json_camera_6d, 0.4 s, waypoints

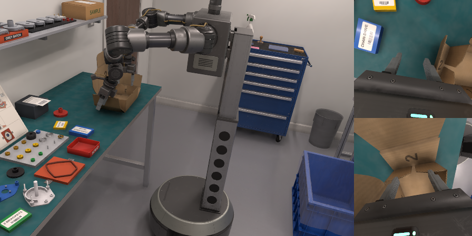R -318 -217 1972, -10 89 44, 98 17 -11, 76. L -388 -66 1636, -44 78 45, 17 -42 89, 58. Base. Camera 791, 11 -89 -44
{"right": {"position": [-0.318, -0.217, 1.972], "rotation": [0.170, -0.420, 0.891, 0.980, 0.168, -0.108], "gripper": 0.076}, "left": {"position": [-0.388, -0.066, 1.636], "rotation": [-0.882, -0.468, -0.052, 0.170, -0.419, 0.892], "gripper": 0.058}, "base": [0.000, 0.000, 0.000]}

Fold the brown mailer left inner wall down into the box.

{"right": {"position": [-0.319, -0.212, 1.977], "rotation": [0.165, -0.417, 0.894, 0.981, 0.166, -0.104], "gripper": 0.076}, "left": {"position": [-0.373, -0.140, 1.686], "rotation": [-0.886, -0.462, -0.051, 0.166, -0.416, 0.894], "gripper": 0.058}, "base": [0.001, 0.000, 0.001]}
